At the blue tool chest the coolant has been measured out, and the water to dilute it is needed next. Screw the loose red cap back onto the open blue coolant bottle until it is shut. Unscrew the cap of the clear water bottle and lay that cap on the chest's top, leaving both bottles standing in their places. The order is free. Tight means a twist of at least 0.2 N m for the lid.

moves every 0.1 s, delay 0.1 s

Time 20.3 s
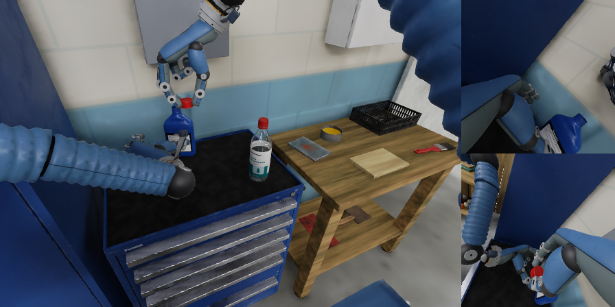C535 R467567420501600499400501498028t526546697i541598699m510601700r481569590e533467326 L440615431508531595600500492143t527510698i541341700m511341700r481435607e405537304

R475500532502493501500e488568548 L515497513
R479501527502494501500 L510498508
R483501522501496501500 L506498504
R487502517501497501500
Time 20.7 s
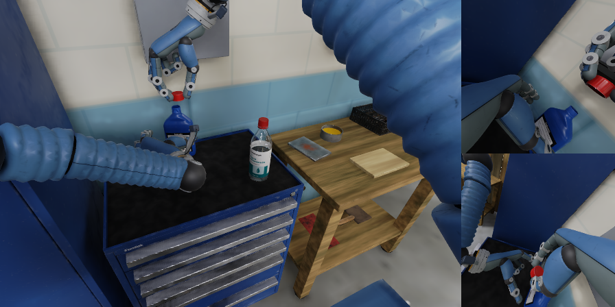C535 R459567430501600499401501489028t526546697i541598699m510602700r481569590e529486340 L446615436508531595600500492143t527510698i541341700m511341700r481435607e412540306

R493502509
R497502502
R500501497501500501500
hold
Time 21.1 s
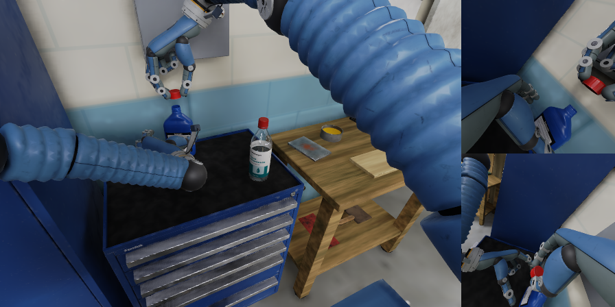C536 R456568435501600499401501486028t526546697i541598699m510602700r481569590e527499347 L446615437508531595600500492143t527510698i541341700m511341700r481435607e413540306

R501499496
hold
hold
hold
